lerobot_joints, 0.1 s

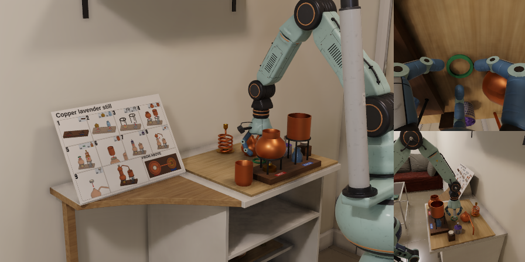R joints 1 28 111 1 32 38, 438 -11 33, 0 0 -100, 77 -64 0, 54, tips 0 -35 137, 30 18 137, -30 18 137. Torso joints 256. Base. Camera -761 1359 640, 72 -64 -27, -66 -75 0
{"j1.pos": 1.4, "j2.pos": 27.9, "j3.pos": 111.4, "j4.pos": 0.6, "j5.pos": 32.1, "j6.pos": 38.2, "grip.pos": 38, "thumb_x.pos": 0.0, "thumb_y.pos": -35.1, "thumb_z.pos": 137.1, "index_x.pos": 29.9, "index_y.pos": 17.6, "index_z.pos": 136.7, "middle_x.pos": -29.9, "middle_y.pos": 17.5, "middle_z.pos": 136.8, "t1.pos": 256.5, "forward.pos": 0.0, "left.pos": 0.0, "turn_left.pos": 0.0}

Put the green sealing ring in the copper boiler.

{"j1.pos": 1.6, "j2.pos": 29.7, "j3.pos": 111.6, "j4.pos": 0.6, "j5.pos": 30.0, "j6.pos": 38.0, "grip.pos": 38, "thumb_x.pos": 0.0, "thumb_y.pos": -35.5, "thumb_z.pos": 137.1, "index_x.pos": 30.6, "index_y.pos": 18.2, "index_z.pos": 136.9, "middle_x.pos": -30.6, "middle_y.pos": 18.1, "middle_z.pos": 136.9, "t1.pos": 256.5, "forward.pos": 0.0, "left.pos": -0.1, "turn_left.pos": 0.0}
